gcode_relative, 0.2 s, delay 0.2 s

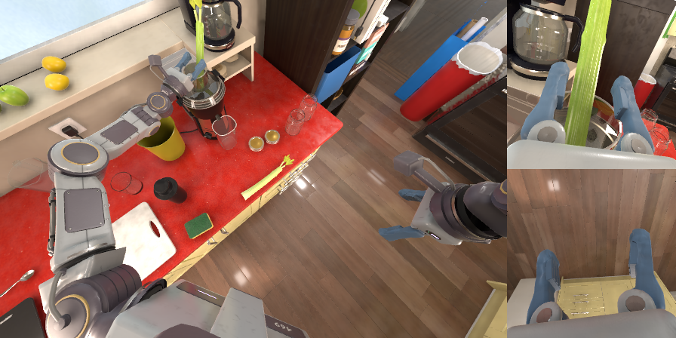R 337 -218 432, 8 4 -100, 95 -31 7, 72. L 644 366 361, 96 -22 17, -22 -97 -1, 44. Base. Camera 213 18 759, 34 12 -93, 33 -94 0

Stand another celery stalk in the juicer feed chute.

T2 G91 G1 X-26.7 Y-22.1 Z5.8 A1.7 B6.9 C-1.3 S44.2
